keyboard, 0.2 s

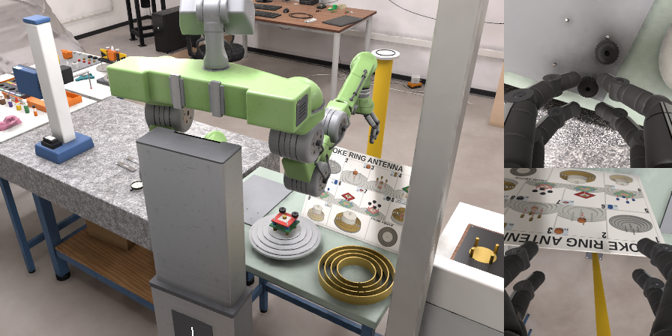R 353 794 1579, 0 100 0, -88 0 47, 100, tips 18 -58 146, 18 58 147, -18 58 147, -18 -58 147. L -159 1097 1642, -1 100 0, -26 0 -96, 15, tips 18 16 146, 18 -15 146, -18 -16 146, -18 16 147. Base. Camera 1139, -1 50 86, 100 2 0

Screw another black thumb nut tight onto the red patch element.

L> f11
